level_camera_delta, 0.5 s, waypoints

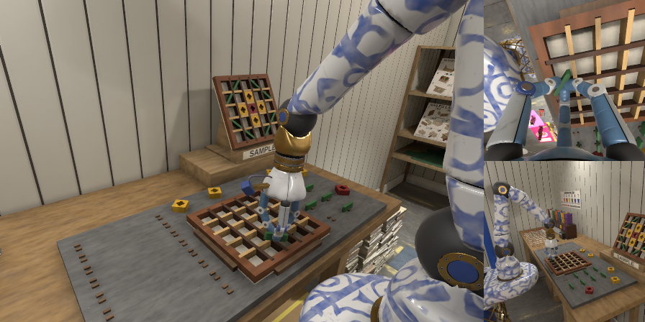R 90 373 495, -7 100 -7, 2 7 100, 4, tips 0 -14 146, 5 4 145, -7 5 145. Base. Camera 452, 2 39 92, 100 -4 0

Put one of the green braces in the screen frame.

R493512494498507501496t500514494i494487493m506491495 B500500500
